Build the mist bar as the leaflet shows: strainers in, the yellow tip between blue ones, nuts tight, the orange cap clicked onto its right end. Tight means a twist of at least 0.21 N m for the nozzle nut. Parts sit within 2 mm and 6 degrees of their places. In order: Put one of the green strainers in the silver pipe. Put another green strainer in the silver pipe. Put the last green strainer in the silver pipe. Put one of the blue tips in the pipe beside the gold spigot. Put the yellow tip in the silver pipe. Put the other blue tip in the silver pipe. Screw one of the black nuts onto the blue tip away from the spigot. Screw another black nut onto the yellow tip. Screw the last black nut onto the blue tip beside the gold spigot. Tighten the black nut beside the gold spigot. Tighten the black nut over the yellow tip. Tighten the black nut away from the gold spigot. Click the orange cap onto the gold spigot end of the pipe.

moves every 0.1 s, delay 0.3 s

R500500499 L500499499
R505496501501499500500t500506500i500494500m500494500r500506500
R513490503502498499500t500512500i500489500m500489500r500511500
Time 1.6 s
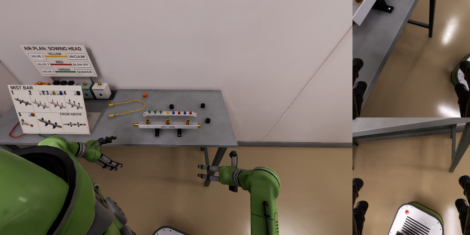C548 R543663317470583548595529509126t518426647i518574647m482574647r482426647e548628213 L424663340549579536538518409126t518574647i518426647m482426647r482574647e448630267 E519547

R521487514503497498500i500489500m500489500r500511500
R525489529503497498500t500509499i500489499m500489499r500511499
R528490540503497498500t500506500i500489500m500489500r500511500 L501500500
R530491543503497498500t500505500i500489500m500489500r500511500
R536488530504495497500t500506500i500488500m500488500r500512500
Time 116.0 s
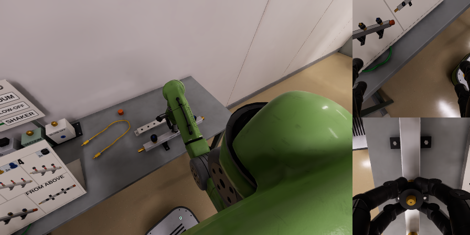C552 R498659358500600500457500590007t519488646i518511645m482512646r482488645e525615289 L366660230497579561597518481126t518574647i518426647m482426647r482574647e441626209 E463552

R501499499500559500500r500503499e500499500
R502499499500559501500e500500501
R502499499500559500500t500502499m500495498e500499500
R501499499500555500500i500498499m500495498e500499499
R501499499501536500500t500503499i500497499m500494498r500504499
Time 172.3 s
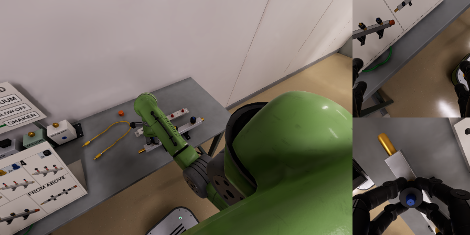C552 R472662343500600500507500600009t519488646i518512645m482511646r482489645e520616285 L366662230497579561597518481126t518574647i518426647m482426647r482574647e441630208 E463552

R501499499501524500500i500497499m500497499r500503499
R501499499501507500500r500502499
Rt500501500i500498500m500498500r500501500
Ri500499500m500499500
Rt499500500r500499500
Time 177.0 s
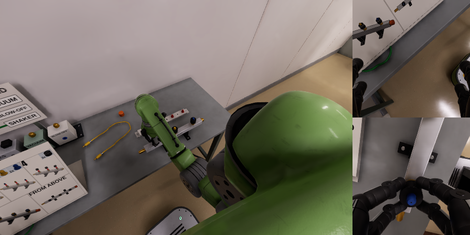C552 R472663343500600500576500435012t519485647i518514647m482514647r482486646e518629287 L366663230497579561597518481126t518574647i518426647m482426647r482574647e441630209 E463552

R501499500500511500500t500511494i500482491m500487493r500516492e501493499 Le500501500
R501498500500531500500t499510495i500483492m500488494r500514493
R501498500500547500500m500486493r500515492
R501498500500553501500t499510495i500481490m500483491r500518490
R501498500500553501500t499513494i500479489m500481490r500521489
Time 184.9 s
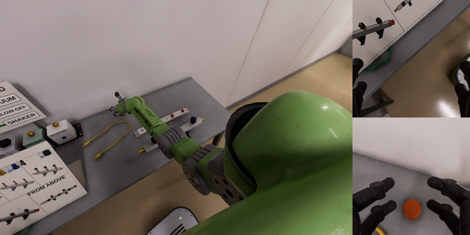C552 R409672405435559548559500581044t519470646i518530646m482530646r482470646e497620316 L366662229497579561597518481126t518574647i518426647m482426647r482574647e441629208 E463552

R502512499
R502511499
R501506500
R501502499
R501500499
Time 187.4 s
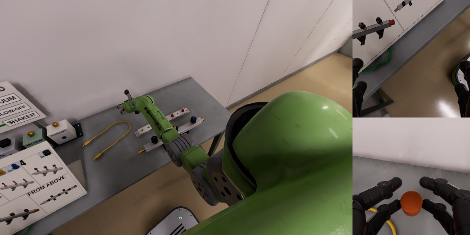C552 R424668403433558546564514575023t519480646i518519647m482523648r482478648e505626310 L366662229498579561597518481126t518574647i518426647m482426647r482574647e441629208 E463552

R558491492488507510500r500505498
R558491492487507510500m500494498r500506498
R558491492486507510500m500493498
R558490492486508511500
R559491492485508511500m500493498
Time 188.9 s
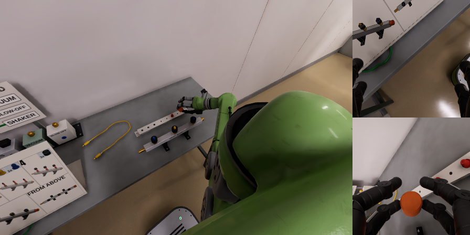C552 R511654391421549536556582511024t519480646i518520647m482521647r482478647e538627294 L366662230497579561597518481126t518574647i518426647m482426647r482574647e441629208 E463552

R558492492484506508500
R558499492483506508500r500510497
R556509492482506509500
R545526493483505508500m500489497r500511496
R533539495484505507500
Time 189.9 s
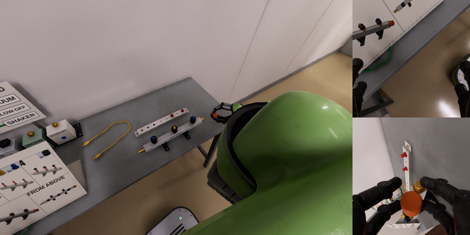C552 R557665384413542526528585456024t519480646i518520647m482522647r482479647e563615310 L366661229497579561596518481126t518574647i518426647m482426647r482574647e440629208 E463552

Rm500487496
hold
R500499499
R499500500
R494504503r500513497
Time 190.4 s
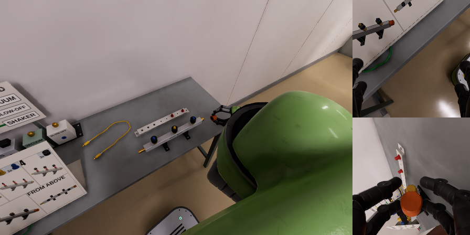C552 R557669384414543526528584454024t519480646i518520647m482521647r482479646e565617312 L366662230497579561596518481126t518574647i518426647m482426647r482574647e440629209 E463552

R488508508m500486496
R483511511
R482511513m500486495
R484509509r500514495
R487505503m500486495
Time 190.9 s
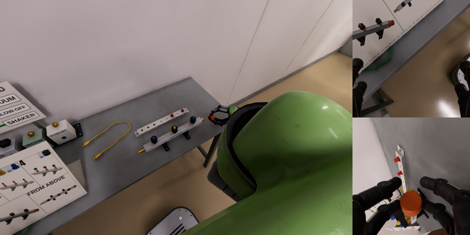C552 R554671387414543526528584454024t519480646i518520647m482521647r482479647e564617312 L366662230497579561596518481126t518574647i518426647m482426647r482574647e440629208 E463552

R490502497r500515495
R492500495
R493498494
R493499494
R492499494m500485495r500515494
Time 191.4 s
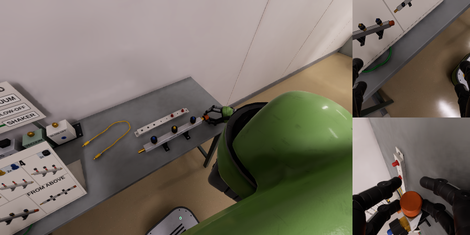C552 R547675389414543526528584454024t519480646i518520647m482521647r482479647e561619314 L366662229497579561596518481126t518574647i518426647m482426647r482574647e440629208 E463552

R492499494r500516494
R491499494
R491499494
R493500495
Rm500484495
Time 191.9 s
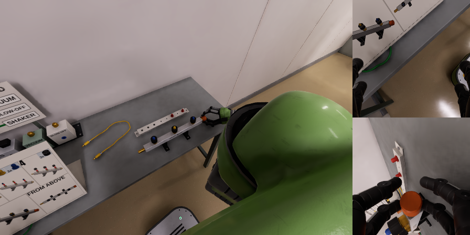C552 R543674387414543527528584454024t519480646i518520647m482521647r482479647e557621310 L366662229497579561596518481126t518574647i518426647m482426647r482574647e440629208 E463552

Rr500516495
hold
R496500496m500483495
R498500498
R500500499
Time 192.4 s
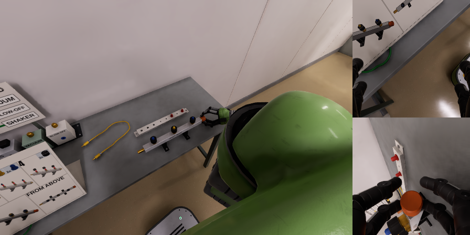C552 R541674386414543527528584454024t519480646i518520647m482521647r482479646e555622308 L365661229497579561596518481126t518574647i518426647m482426647r482574647e439629208 E463552

R502500500
R503499501
R503499501m500482494
Rr500517495
hold
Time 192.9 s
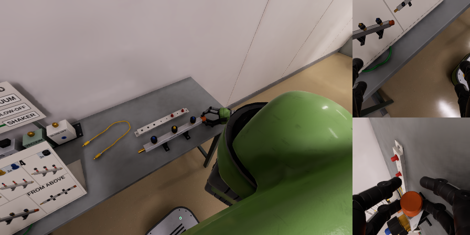C552 R543675387414543526528584454024t519480646i518520647m482521647r482479647e557622310 L366662229497579561597518481126t518574647i518426647m482426647r482574647e440629208 E463552

hold
Rt500494500i500506500m500488495r500511495
Rt500489500i500512500m500495496r500504496
Rt500484500i500517500m500503497r500496497
Rt500487500i500514500m500507498r500493498
Rm500509499r500490499
Rm500511501r500488501
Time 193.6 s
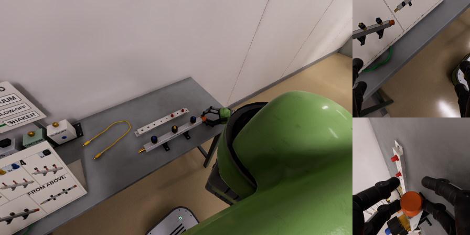C552 R543675387414543526528584454033t519475647i518524647m482521646r482478646e558621310 L366662230497579561597518481126t518574647i518426647m482426647r482574647e441629209 E463552

Rm500510502r500490502
Rm500508502r500493502
R503499501502499498500r500496501
R510499505506498495500
R514496508510496492500
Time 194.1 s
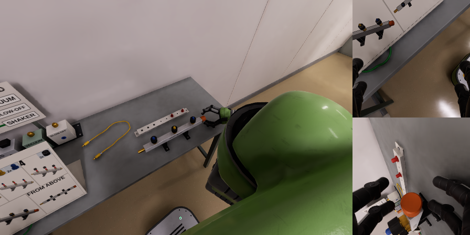C552 R543674387414543526528584454059t519462647i518538647m482533645r482466645e557621310 L366661229497579561596518481126t518574647i518426647m482426647r482574647e440629208 E463552

R514491508513494489500
R510485506516492487500
R506477504518490485500
R503473502519488483500
R503471503519487482500
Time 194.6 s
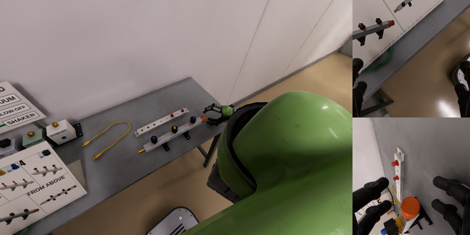C552 R548673390417548527539586466060t519462647i518538647m482538647r482462646e559620312 L366662229497579561596518481126t518574647i518426647m482426647r482574647e440629208 E463552

R503471503518486482500
R503470503517486483500
R503471503515487485500
R503475503511489489500
R502482502507493493500
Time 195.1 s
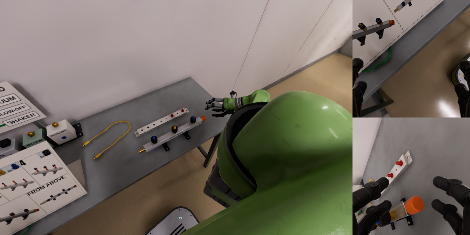C552 R551661393428563529566575504060t519462647i518538647m482538647r482462646e556619309 L366662230497579561597518481126t518574647i518426647m482426647r482574647e440629209 E463552

R501491500503496497500
R500498499
hold
hold
hold
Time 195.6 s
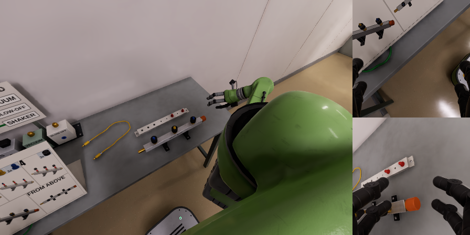C552 R552651394435570530576559528060t519462647i518538647m482538647r482462646e554616309 L366662230497579561596518481126t518574647i518426647m482426647r482574647e440629208 E463552

hold
hold
hold
hold
hold
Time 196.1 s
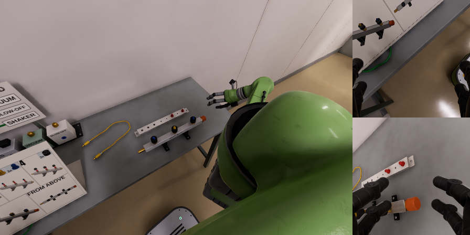C552 R552651394435570529576559528060t519462647i518538647m482538647r482462646e554616310 L366662230497579561596518481126t518574647i518426647m482426647r482574647e440629208 E463552

hold
hold
hold
hold
hold
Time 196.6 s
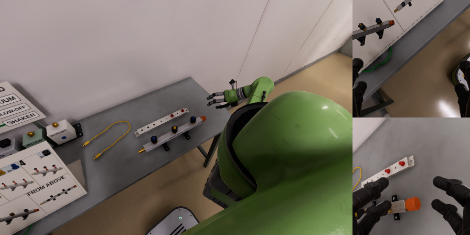C552 R552651394435570529576559528060t519462647i518538647m482538647r482462646e554616310 L366662230497579561596518481126t518574647i518426647m482426647r482574647e440629208 E463552

done
